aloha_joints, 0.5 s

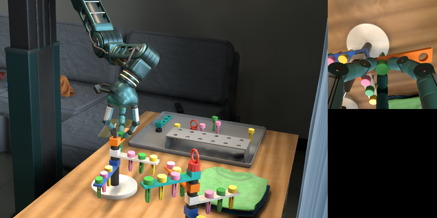R joints 40 47 53 -42 -97 -99, 442 -402 169, -3 0 -100, 62 79 -2, 19, tips 0 -19 152, 15 9 152, -14 8 152. Torso joints 699. Base. Camera 965 -1640 702, -28 90 -32, 95 31 5
[0.696, 0.825, 0.919, -0.729, -1.698, -1.723, 0.13, 0.000, -0.019, 0.152, 0.015, 0.009, 0.152, -0.014, 0.008, 0.152, 0.699, 0.000, 0.000, 0.000]

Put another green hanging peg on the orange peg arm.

[0.688, 0.807, 1.002, -0.734, -1.748, -1.723, 0.22, 0.000, -0.026, 0.153, 0.022, 0.013, 0.153, -0.022, 0.013, 0.153, 0.699, 0.000, 0.000, 0.000]
